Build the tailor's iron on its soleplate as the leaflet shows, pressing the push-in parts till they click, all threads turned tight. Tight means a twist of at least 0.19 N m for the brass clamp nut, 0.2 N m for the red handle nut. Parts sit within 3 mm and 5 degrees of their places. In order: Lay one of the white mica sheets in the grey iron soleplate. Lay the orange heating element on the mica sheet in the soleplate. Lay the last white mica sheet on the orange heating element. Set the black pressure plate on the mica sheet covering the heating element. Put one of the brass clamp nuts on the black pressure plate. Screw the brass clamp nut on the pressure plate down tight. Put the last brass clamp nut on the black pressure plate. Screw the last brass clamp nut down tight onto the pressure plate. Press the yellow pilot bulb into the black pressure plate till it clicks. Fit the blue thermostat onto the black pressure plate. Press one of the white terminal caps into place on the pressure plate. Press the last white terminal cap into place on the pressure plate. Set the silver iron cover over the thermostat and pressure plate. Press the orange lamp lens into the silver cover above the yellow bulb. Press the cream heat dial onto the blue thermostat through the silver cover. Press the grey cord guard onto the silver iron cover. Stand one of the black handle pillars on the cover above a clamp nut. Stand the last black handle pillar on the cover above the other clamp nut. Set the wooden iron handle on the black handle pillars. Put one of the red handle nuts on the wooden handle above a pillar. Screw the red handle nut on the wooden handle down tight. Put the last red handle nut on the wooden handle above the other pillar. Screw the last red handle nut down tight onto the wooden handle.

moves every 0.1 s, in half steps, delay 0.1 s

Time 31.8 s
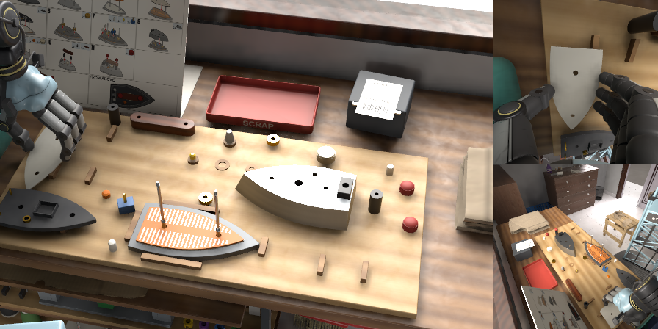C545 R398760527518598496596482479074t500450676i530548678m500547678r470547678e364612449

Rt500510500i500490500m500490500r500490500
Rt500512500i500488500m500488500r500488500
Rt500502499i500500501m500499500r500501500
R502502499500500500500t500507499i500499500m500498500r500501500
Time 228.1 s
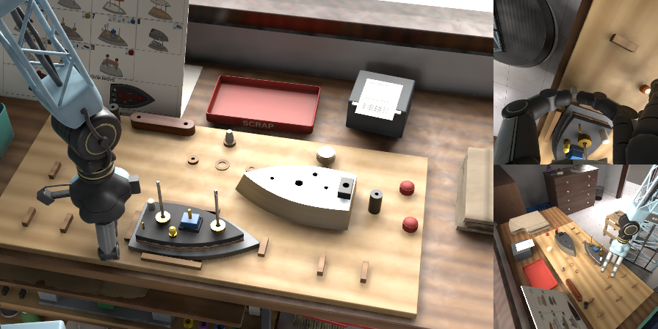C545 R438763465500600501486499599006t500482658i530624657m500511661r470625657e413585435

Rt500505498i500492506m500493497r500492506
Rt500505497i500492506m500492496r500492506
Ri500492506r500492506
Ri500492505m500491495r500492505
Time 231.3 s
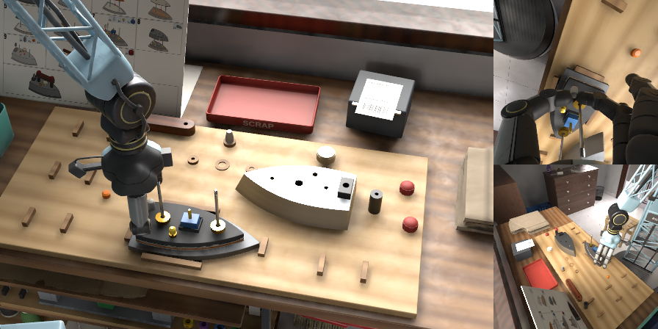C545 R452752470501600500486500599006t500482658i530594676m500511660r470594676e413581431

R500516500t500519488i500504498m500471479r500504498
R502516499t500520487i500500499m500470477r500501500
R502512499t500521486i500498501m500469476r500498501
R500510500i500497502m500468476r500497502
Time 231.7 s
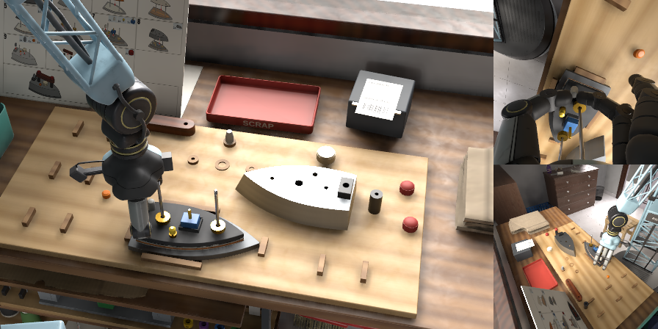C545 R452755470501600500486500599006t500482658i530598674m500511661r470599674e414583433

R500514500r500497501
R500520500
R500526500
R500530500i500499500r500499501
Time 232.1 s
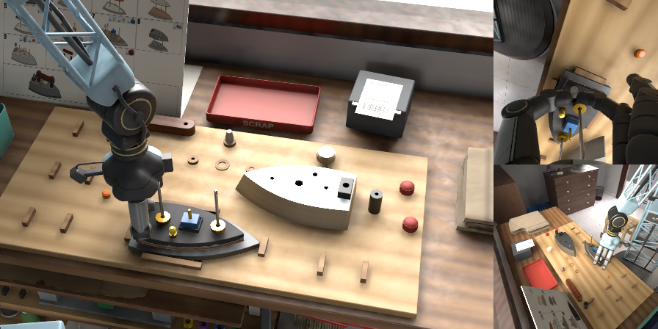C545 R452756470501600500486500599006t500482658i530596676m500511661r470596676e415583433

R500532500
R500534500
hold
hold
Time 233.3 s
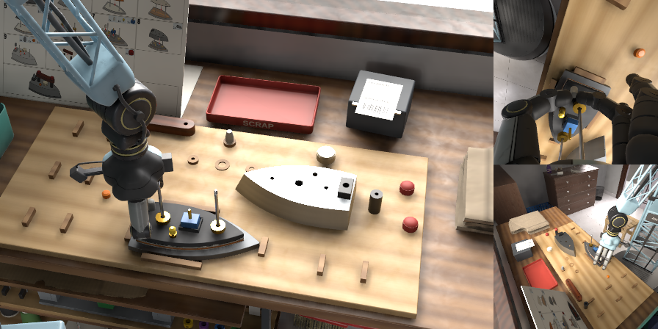C545 R452755470501600500487500599005t500482659i530595676m500510661r470595677e415583433

Rt500521485m500468474
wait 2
R500498500t500512493m500482488
R500500500t500501500m500499500
Rt500499500m500501500
Rt500499500
Rt500498500m500502500
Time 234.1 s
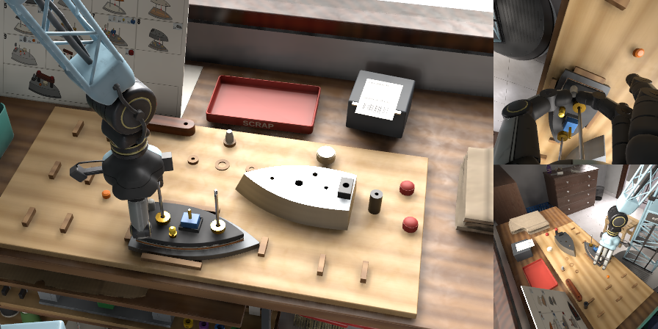C545 R452755470501600500487500599006t500481659i530595676m500511662r470595677e415583433

R499500498
R499490498t500494500i500502499m500505500r500502499
R500478500t500493499i500515492m500509499r500515491
R500460500t500492499i500517491m500511499r500521488
R502448499t500496499i500516490m500508499r500520487e468474464
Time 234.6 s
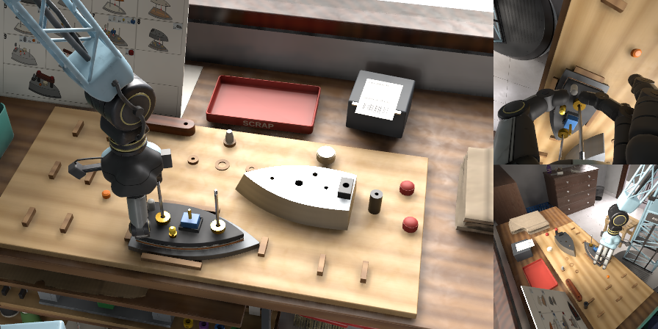C545 R452752470501600500487500599017t500476659i530602672m500517661r470602673e414582431

R503434500500504500500t500499499i500515489m500504499r500516489e465470457
R508426504499512498500t500502499i500513490r500510492e468468451
R526420508500534500500i500511492r500507494e475472454
R542422509500554500500i500505496r500503497e478480464
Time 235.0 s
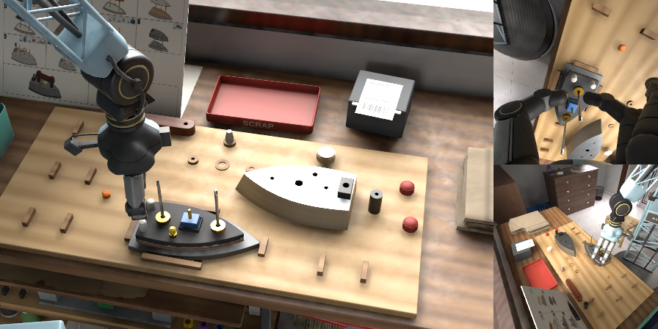C545 R453739470501600500492500600025t500474658i530621660m500522660r470622659e408576423

R547436512500562500500i500502498r500503497e481490482
R544458512500558500500e487500500
R532490509500542500500
R519520506500524500500
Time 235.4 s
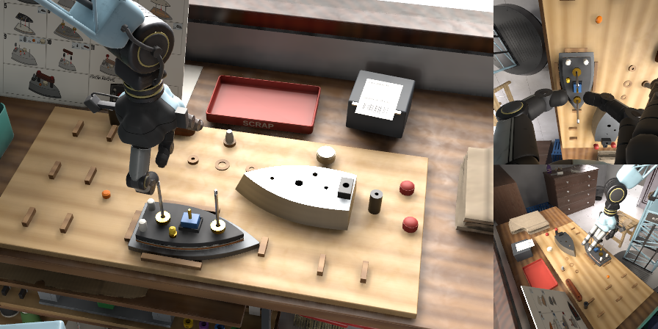C545 R462727473501600501532499595024t500475658i530624657m500522660r470622660e405573418

R507552502r500504496
R503572500
R502570499
R502554499r500503497
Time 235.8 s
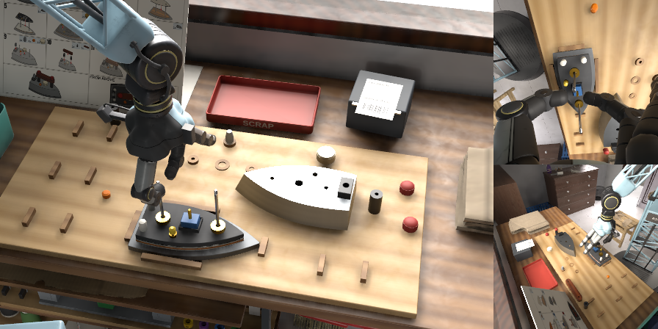C545 R463738473501600500539499592024t500475658i530624657m500522660r470622660e407578425

R499530498
Rr500503497
hold
hold
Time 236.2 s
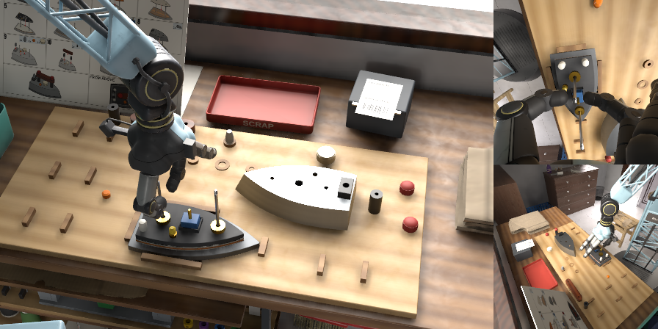C545 R463743473501600500538499592024t500475658i530624657m500522660r470621660e409581430

Rr500503497
Rt500500501r500505496
Rt500492508i500496504m500508507r500500499
Rt500474518i500485512m500529518r500489508
Rt500450520i500474518m500546519r500475516
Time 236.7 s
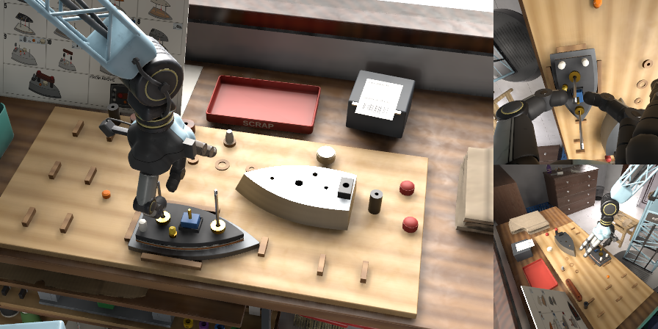C545 R463743473501600501538499592026t500474659i530624657m500524662r470622659e409581430

Rt500444512i500471517m500554511r500472517
Ri500478511r500478511
Rt500477497
Rt500487497i500496502m500511498
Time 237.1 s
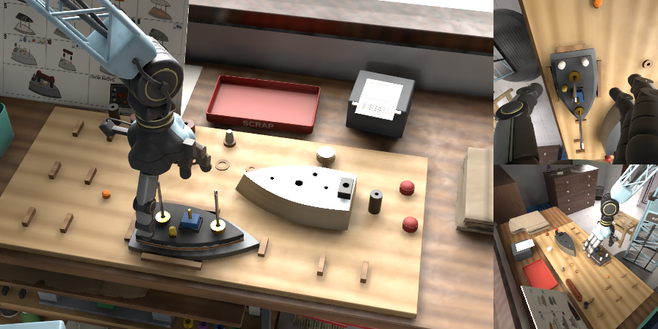C545 R463743473501600501538499592136t500420679i530595676m500579680r470595676e409581430

hold
R500496500t500500499i500497501m500501499r500497501
R500482500t500507499i500494500m500494499r500494500
R500464500t500510499i500491500m500490499r500491500
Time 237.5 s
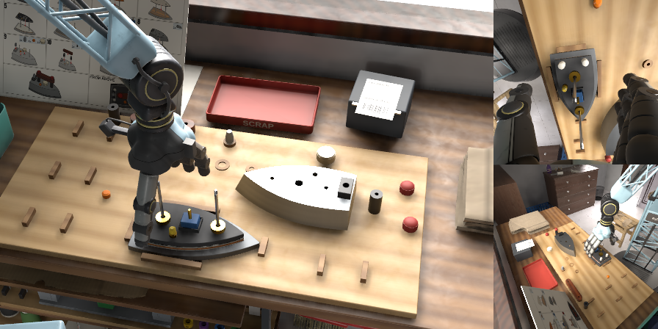C545 R463743473501600501538499592152t500409677i530591678m500589679r470590678e409581430

R500440500t500510499i500490500m500490500r500490500
R501424502500504500500t500509500i500489500m500490500r500490500e474470452
R512428503500516500500t500508500i500490500m500495500r500495500
R525444506500532500500i500497500m500496500r500496500
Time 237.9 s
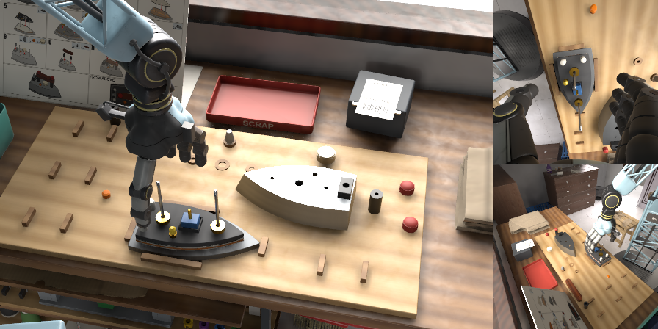C545 R463732473501600501539499592133t500421676i530578679m500577678r470578678e406576423

R544466512499558498500t500498500i500497500m500497500r500496500
R559480515500578500500t500499500
R569494518500594500500t500501500
R577502519500600500500t500502500i500500499e491552574
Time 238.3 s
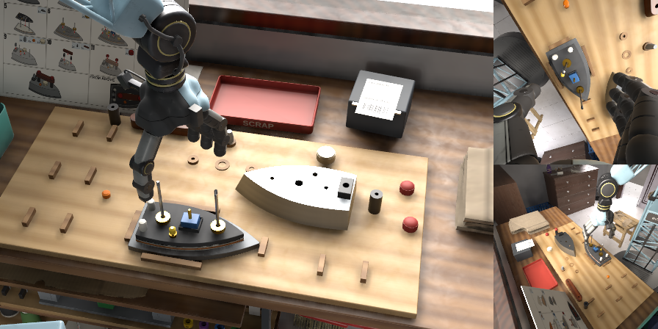C545 R471724475502600501569498572126t500423677i530572679m500572678r470573678e403576423

R578510521500604500500t500511502i500495501m500494501r500494501e492562582
R576516521500604500500t500501500i500500499m500499500r500499500e499568581
R577518519502602499500t500505500i500497500m500497500r500497500e508570580
R580520520502602499500t500497498i500502499m500503499r500503499
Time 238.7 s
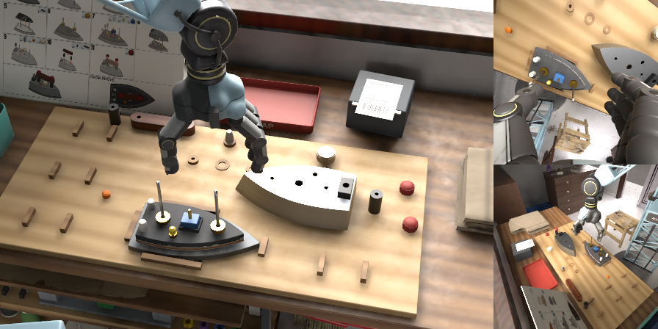C545 R486725479501600499600499509116t500429678i530570679m500569679r470569679e402588438

R578522521502602499500
R577526519500602500500t500497499i500502500
R577528519502602499500m500501500r500501500e526586568
R577530519500602497500
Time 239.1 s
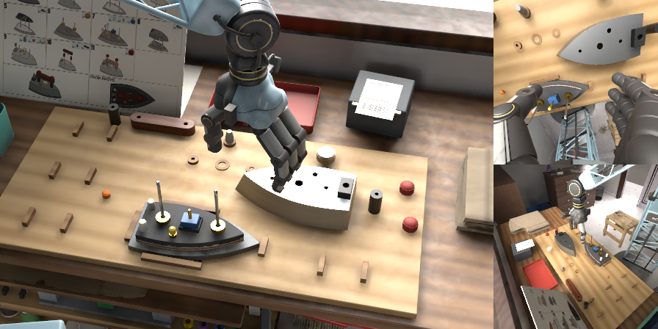C545 R502730483500600499581499441121t500427676i530571678m500571678r470571678e406603453

R574532522500600497500
R574530519502598499500
R568532517502590499500e546574541
R561530514502580499500e541570534
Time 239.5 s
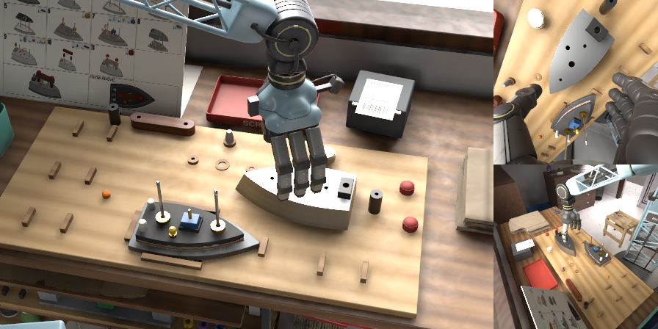C545 R517736487500600499524499403122t500427676i530572678m500572678r470572678e413620465

R544528512502562499500
R532522509502544499500
R518512504502522499500
R506506501
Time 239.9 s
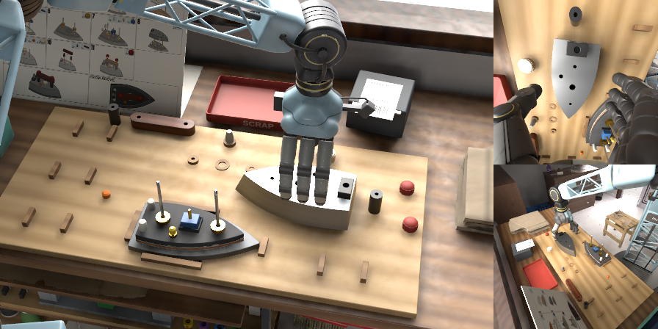C545 R527741490500600499478499402122t500427676i530572678m500572678r470572678e420631471

R500500500500500500500
hold
hold
R500512500
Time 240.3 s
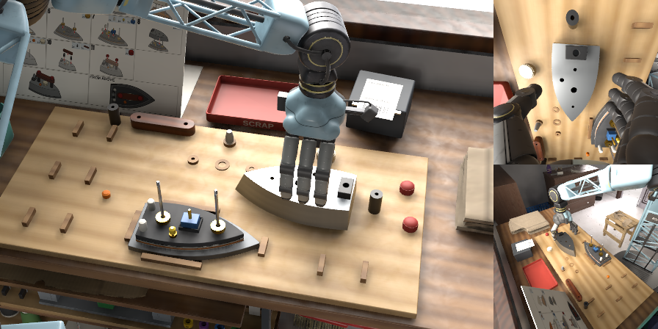C545 R528742490500600499475499403122t500427676i530572678m500572678r470572678e421632471

R499526498
R499546498
R499556498e507532512
R498556501e507534512
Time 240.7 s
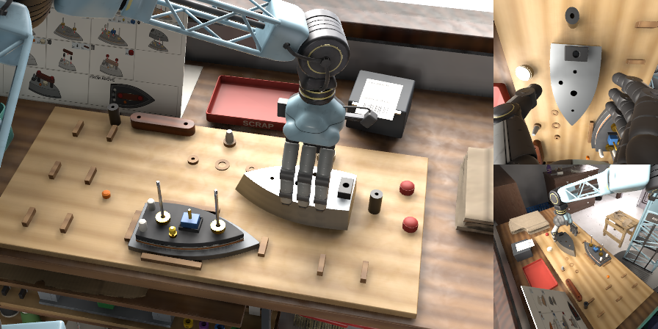C545 R528747490500600499475499403122t500427676i530572678m500572678r470572678e422634472

R500546500e506528511
R500528500
R499518498
hold
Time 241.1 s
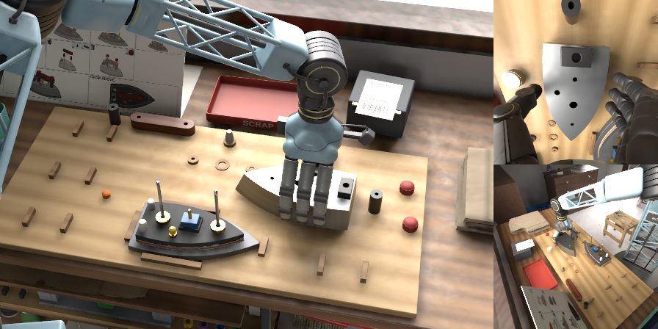C545 R528756490500600499475499403122t500427676i530572678m500572678r470572678e423640474

hold
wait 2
R500500500
Rt500504500i500496500m500496500r500496500
Rt500508500i500493500m500493500r500493500
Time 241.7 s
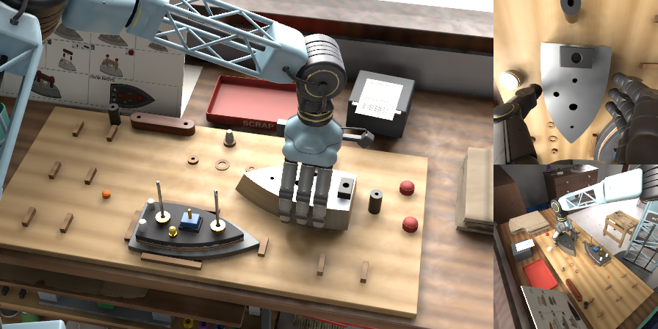C545 R527757490500600499475499403122t500427676i530572678m500572678r470572678e424640474

Rt500511500i500490500m500490500r500490500
Rt500510500i500489500m500489500r500489500
Ri500495500m500494500r500495500
Rt500493500i500495500m500494500r500495500
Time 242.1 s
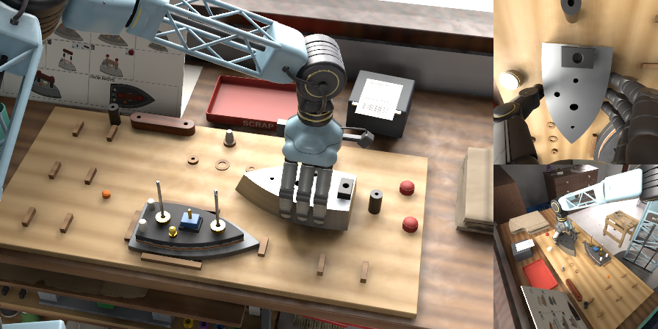C545 R527757490500600499475499403102t500435676i530561678m500561678r470561678e424640474

Rt500499500i500497500m500497500
Rt500512501i500491500m500491500r500491500
Rt500527500i500486500m500486500r500487500
Rt500530499i500484500m500484500r500486500
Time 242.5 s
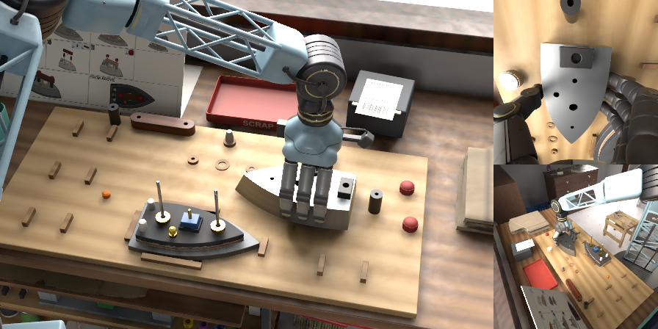C545 R527757490500600499475499403100t500435676i530558678m500558678r470555678e424640474

Rt500533497i500479499m500479499r500483499
Rt500532497
Rt500530497i500481499m500480499r500485499
Rt500527498i500482499m500482499r500487499
Rt500524498i500484499m500483499r500488499
R500498500t500522499i500485499m500485499r500490499
R500492500t500521500i500486500m500486500
R500482500t500520500i500487500m500487500r500492500
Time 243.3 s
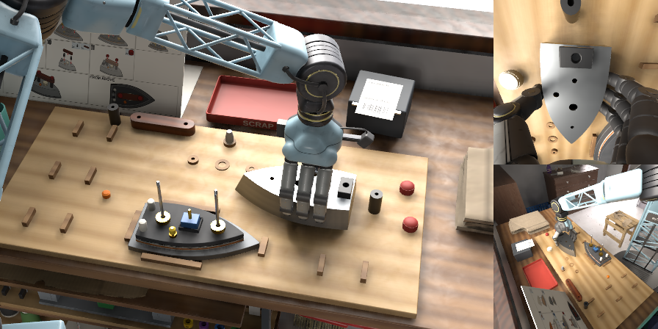C545 R527757490500600499475499403098t500435676i530557678m500557678r470553678e424640474

R500470500t500519500i500488500m500488500
R500460500t500518500i500489500r500493500
R500440500
R499418498e486462485
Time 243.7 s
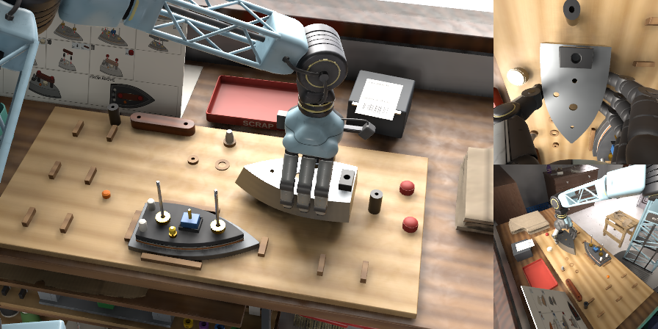C545 R528751490500600499475499403098t500435676i530557678m500557678r470554678e423637473

R499398498e483452480
R497394500500498500500e484450479
R492404499500486500500e482446476
R480422493500468500500e478446474
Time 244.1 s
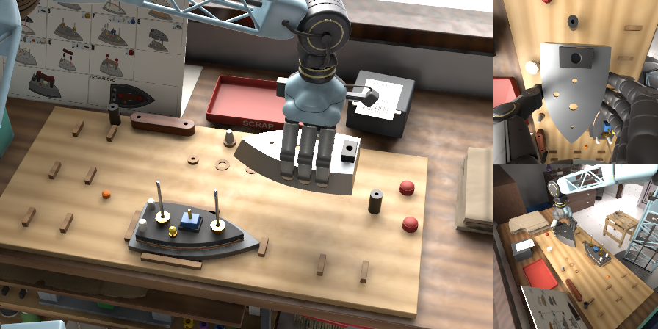C545 R527731490500600499476499403099t500435676i530557678m500557678r470554678e420628469

R459442489498440501500e469438466
R445454484498416501500e461428459
R436466481500404500500e459424453
R436474481500402500500e463422448
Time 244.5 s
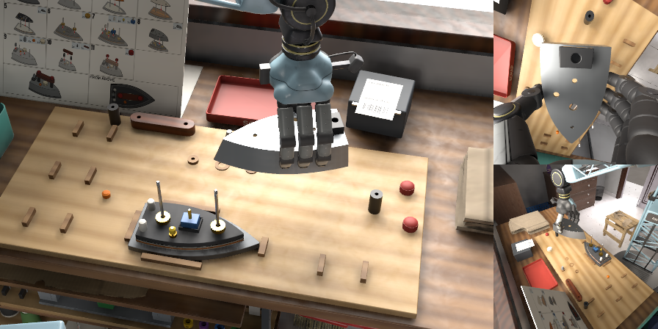C545 R519720487500600499521499402099t500435676i530557678m500557678r470554678e413616463

R436480481500400500500e468426444
R434484482498400501500
R433488481498398501500
R432490479500398500500
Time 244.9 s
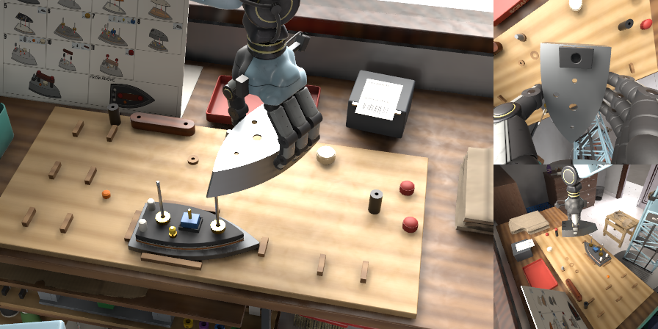C545 R506717483501600499579499439099t500435676i530557678m500557678r470554678e406600451

R432492479500396500500
R432494479500396500500e491438429
R431496482498396501500
R431498482498396501500
